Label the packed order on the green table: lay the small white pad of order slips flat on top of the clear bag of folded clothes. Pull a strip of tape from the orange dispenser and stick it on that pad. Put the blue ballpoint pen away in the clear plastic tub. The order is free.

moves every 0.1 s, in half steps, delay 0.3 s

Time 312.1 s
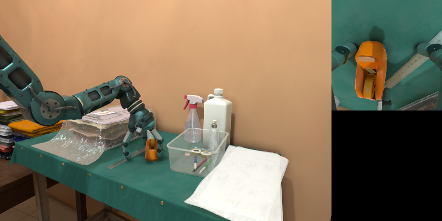C512 R480582455507598517413498549109t500437652i554531653m445531653e418532404

R498500504504516502500
R500498502502512500500
R500498502502508500500
R500498500502500500500
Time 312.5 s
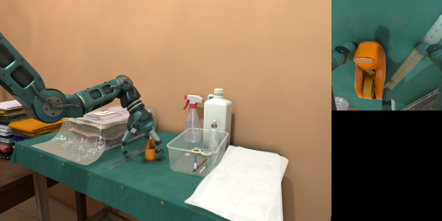C512 R480582456508598518420495560110t500436652i554531653m445532653e419531406

R500496498500492500500
hold
hold
hold
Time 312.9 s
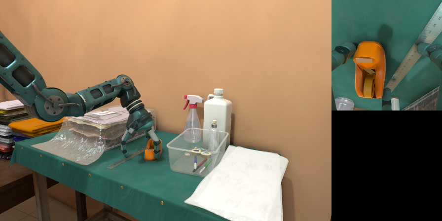C512 R480582456508598519424494565110t500436652i554531653m445532653e420531406

R500480500
R500460500
R500448500504506501500
R500452498507512505500
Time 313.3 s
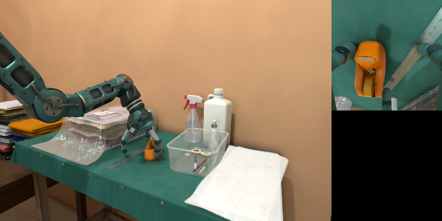C512 R480582456508598519422494562110t500437652i554531653m445532653e419531406

R507464495511522509500
R513478492513528512500
R517492490512532516500
R520498488514532518500
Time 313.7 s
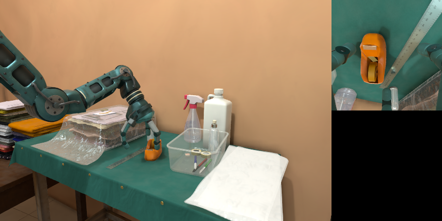C512 R480573456508597521424492565110t500437652i554531653m445532653e420530406

R520502488514530520500
R520504488511528522500
R518506488509528523500
R520504488507528525500
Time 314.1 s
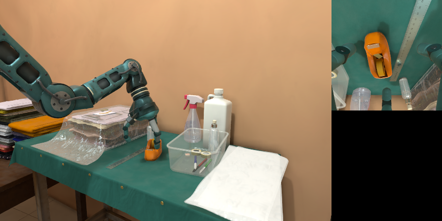C512 R483570454503596529441478578110t500437652i554531653m445532653e426527406

R518504488505528527500
R519504490505526527500
R519506490503524527500
R517504490501522524500
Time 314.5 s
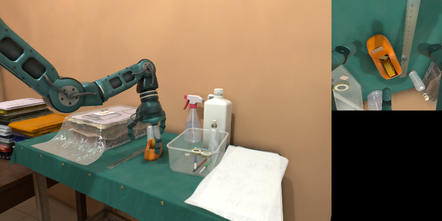C512 R486571452494593536463465586110t500437652i554531653m445532653e433523405

R511500493500514516500
hold
hold
hold
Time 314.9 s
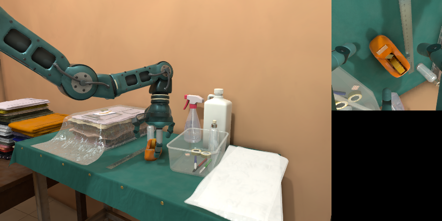C512 R490572450484590540486458590110t500437652i554531653m445532653e442515406

Ri491495500m509495500
Ri492495501m508496501
Ri493496501m507496501
Ri494497501m506497501
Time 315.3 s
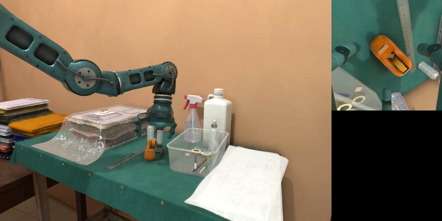C512 R490572450482590540489458590110t500437652i554531653m445532653e444513406

Ri494496501m506497501
Ri494496501m506497501
Ri494496500m506497500
Ri494496500m506496500
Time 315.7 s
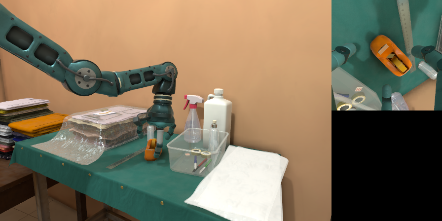C512 R490572450482590540489458590096t500437652i546526654m454527653e444513406

Ri494496500m506497500
Ri494497500m505497500
Ri494497500m505497500
Ri494497500m505497500
